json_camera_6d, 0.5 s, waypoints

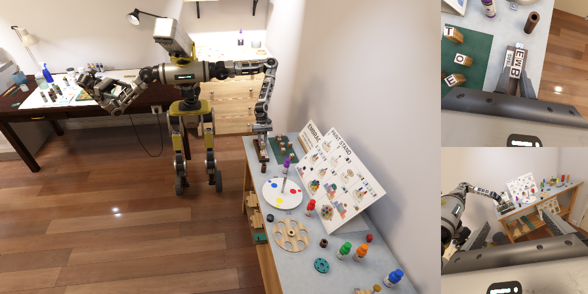R -496 -280 1219, 96 27 -6, -23 66 -71, 110. L 248 -19 1405, 7 99 16, -100 8 -5, 21. Base. Camera 983, -2 -76 -65
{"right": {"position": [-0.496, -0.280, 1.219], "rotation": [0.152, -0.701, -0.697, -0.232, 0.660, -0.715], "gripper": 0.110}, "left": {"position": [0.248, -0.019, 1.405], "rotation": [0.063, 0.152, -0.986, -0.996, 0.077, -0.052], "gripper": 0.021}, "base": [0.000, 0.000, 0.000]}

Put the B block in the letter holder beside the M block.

{"right": {"position": [-0.495, -0.280, 1.219], "rotation": [0.152, -0.701, -0.697, -0.232, 0.660, -0.715], "gripper": 0.110}, "left": {"position": [0.240, -0.004, 1.418], "rotation": [0.069, 0.152, -0.986, -0.995, 0.078, -0.057], "gripper": 0.012}, "base": [0.000, 0.000, 0.000]}
